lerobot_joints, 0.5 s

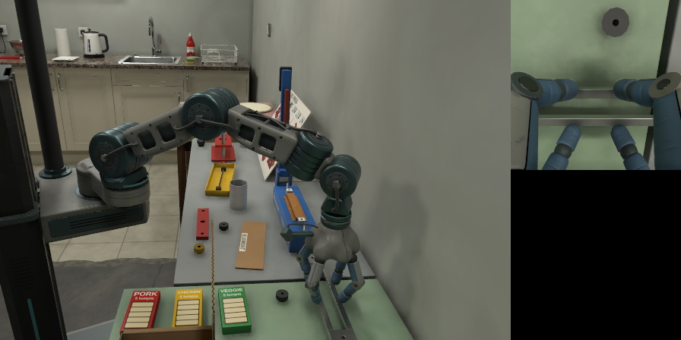R joints 78 -30 56 59 0 65 -72, 431 -547 48, 0 0 -100, 92 40 0, 59, tips 0 -39 158, 39 0 158, 0 39 158, -39 0 158. Torso joints 568. Base. Camera -41 -1092 608, 43 82 -39, 89 -45 3
{"j1.pos": 78.3, "j2.pos": -29.6, "j3.pos": 55.6, "j4.pos": 59.4, "j5.pos": 0.0, "j6.pos": 64.9, "j7.pos": -72.3, "grip.pos": 37, "thumb_x.pos": 0.0, "thumb_y.pos": -39.3, "thumb_z.pos": 157.7, "index_x.pos": 39.2, "index_y.pos": 0.0, "index_z.pos": 157.6, "middle_x.pos": 0.0, "middle_y.pos": 38.8, "middle_z.pos": 157.7, "ring_x.pos": -38.5, "ring_y.pos": 0.0, "ring_z.pos": 158.1, "t1.pos": 568.0, "forward.pos": 0.0, "left.pos": 0.0, "turn_left.pos": 0.0}

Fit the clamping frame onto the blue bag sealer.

{"j1.pos": 77.9, "j2.pos": -29.1, "j3.pos": 54.3, "j4.pos": 59.1, "j5.pos": -0.1, "j6.pos": 66.5, "j7.pos": -72.3, "grip.pos": 28, "thumb_x.pos": 0.0, "thumb_y.pos": -25.5, "thumb_z.pos": 153.7, "index_x.pos": 20.3, "index_y.pos": 0.0, "index_z.pos": 151.7, "middle_x.pos": 0.0, "middle_y.pos": 20.9, "middle_z.pos": 151.8, "ring_x.pos": -18.6, "ring_y.pos": 0.0, "ring_z.pos": 151.1, "t1.pos": 568.1, "forward.pos": 0.0, "left.pos": 0.0, "turn_left.pos": 0.0}
